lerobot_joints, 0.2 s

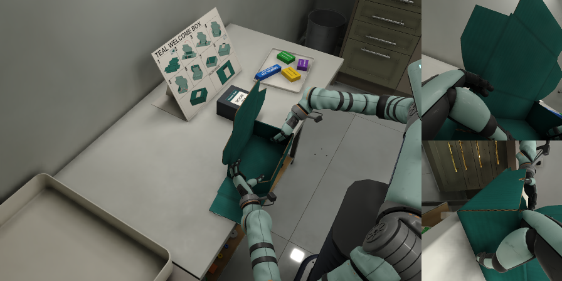R joints 25 50 -19 114 89 -68 -49, 485 -189 871, 56 5 -82, -5 100 3, 14, tips 13 26 104, 18 53 105, 4 53 105. L joints 32 44 -48 107 111 7 4, 488 28 915, 9 -98 -18, -97 -5 -25, 77, tips 11 8 103, 18 -81 105, 3 -81 105. Torso joints 231. Base. Camera 215 733 1860, 35 -58 -73, -86 -51 0
{"right_j1.pos": 24.8, "right_j2.pos": 49.6, "right_j3.pos": -19.0, "right_j4.pos": 114.3, "right_j5.pos": 89.4, "right_j6.pos": -67.7, "right_j7.pos": -49.1, "right_grip.pos": 18, "right_thumb_x.pos": 13.1, "right_thumb_y.pos": 25.9, "right_thumb_z.pos": 104.4, "right_index_x.pos": 17.7, "right_index_y.pos": 52.9, "right_index_z.pos": 105.1, "right_middle_x.pos": 3.5, "right_middle_y.pos": 52.8, "right_middle_z.pos": 105.0, "left_j1.pos": 31.7, "left_j2.pos": 44.1, "left_j3.pos": -48.2, "left_j4.pos": 106.7, "left_j5.pos": 111.0, "left_j6.pos": 7.3, "left_j7.pos": 4.0, "left_grip.pos": 95, "left_thumb_x.pos": 10.7, "left_thumb_y.pos": 8.2, "left_thumb_z.pos": 103.0, "left_index_x.pos": 18.0, "left_index_y.pos": -81.1, "left_index_z.pos": 105.1, "left_middle_x.pos": 3.4, "left_middle_y.pos": -81.1, "left_middle_z.pos": 105.2, "t1.pos": 231.4, "forward.pos": 0.0, "left.pos": 0.0, "turn_left.pos": 0.0}

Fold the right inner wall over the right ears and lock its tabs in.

{"right_j1.pos": 24.6, "right_j2.pos": 49.3, "right_j3.pos": -19.1, "right_j4.pos": 113.6, "right_j5.pos": 89.3, "right_j6.pos": -67.3, "right_j7.pos": -50.2, "right_grip.pos": 18, "right_thumb_x.pos": 13.4, "right_thumb_y.pos": 26.3, "right_thumb_z.pos": 104.4, "right_index_x.pos": 17.7, "right_index_y.pos": 52.4, "right_index_z.pos": 105.8, "right_middle_x.pos": 3.6, "right_middle_y.pos": 52.9, "right_middle_z.pos": 105.4, "left_j1.pos": 23.7, "left_j2.pos": 33.7, "left_j3.pos": -37.5, "left_j4.pos": 105.0, "left_j5.pos": 104.1, "left_j6.pos": -3.5, "left_j7.pos": 3.4, "left_grip.pos": 96, "left_thumb_x.pos": -2.9, "left_thumb_y.pos": 8.7, "left_thumb_z.pos": 99.6, "left_index_x.pos": 17.9, "left_index_y.pos": -81.3, "left_index_z.pos": 105.1, "left_middle_x.pos": 3.1, "left_middle_y.pos": -81.8, "left_middle_z.pos": 105.3, "t1.pos": 230.7, "forward.pos": -0.1, "left.pos": -0.2, "turn_left.pos": 0.0}
